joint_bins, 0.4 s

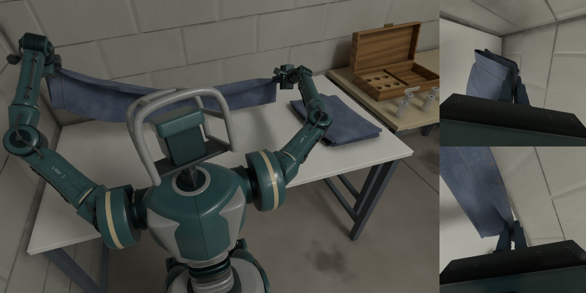R joints 92 58 -81 47 -64 47 -109, 690 -517 990, 83 23 -50, 54 -19 82, 8. L joints 136 40 -104 55 84 -83 98, 613 413 1252, 70 25 -67, 71 -14 69, 7. Torso joints 268. Base. Camera -443 0 1673, 73 -13 -67, -24 -97 -7

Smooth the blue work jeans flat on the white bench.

119 137 131 144 131 107 129 14 128 142 129 152 121 142 140 13 128 128 128 128
